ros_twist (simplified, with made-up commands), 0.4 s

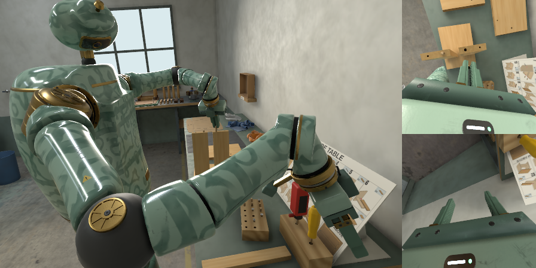R 567 -406 1127, 48 -13 -87, 26 97 0, 70. L 431 260 1148, 18 36 -92, 89 -45 0, 6. Base. Camera 293 -711 1443, 6 94 -32, 99 -9 -7

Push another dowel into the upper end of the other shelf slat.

right_twist: {linear: {x: 0.000, y: 0.000, z: 0.000}, angular: {x: 0.00, y: 0.00, z: 0.00}}
right_gripper: {position: 0.070}
left_twist: {linear: {x: -0.012, y: 0.030, z: 0.023}, angular: {x: 0.02, y: -0.02, z: 0.16}}
left_gripper: {position: 0.000}
cmd_vel: {linear: {x: 0.000, y: 0.000}, angular: {z: 0.000}}
